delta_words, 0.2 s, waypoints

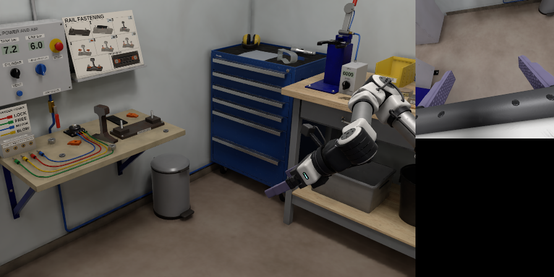R 185 536 934, -63 65 42, 56 0 83, 110. Base. Camera 880, 0 41 91, 100 0 0

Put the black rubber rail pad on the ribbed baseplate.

R away 1 B510497500
